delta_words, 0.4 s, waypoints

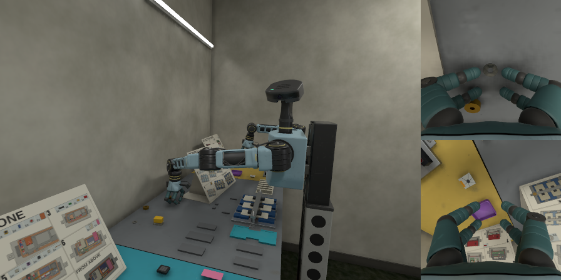R 263 361 1607, -13 98 12, -70 0 -72, 34, tips 19 -25 131, 19 25 131, -19 25 131, -19 -25 131. L -181 528 1170, 0 100 0, -31 0 -95, 28, tips 19 22 109, 19 -22 109, -19 -22 109, -19 22 109. Base. Camera 521, 0 15 99, 100 -2 0

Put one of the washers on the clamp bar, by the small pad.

R left 1 open 1t500500500i500500500m500500500r500500500 L down 1 close 12t500494500i500505500m500505500r500495500 B500500500
